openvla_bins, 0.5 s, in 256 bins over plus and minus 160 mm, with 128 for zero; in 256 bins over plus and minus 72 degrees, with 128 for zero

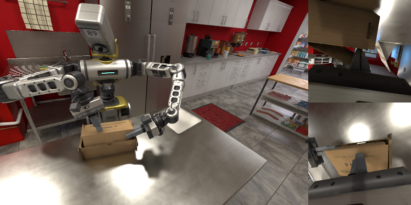R -224 106 587, 30 89 35, -90 39 -21, 0. L -109 139 617, -91 40 -14, 32 42 -85, 2. Base. Camera 1495, 8 -87 -49

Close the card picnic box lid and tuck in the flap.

128 128 128 128 128 128 0 128 128 128 129 128 128 47 128 128 128
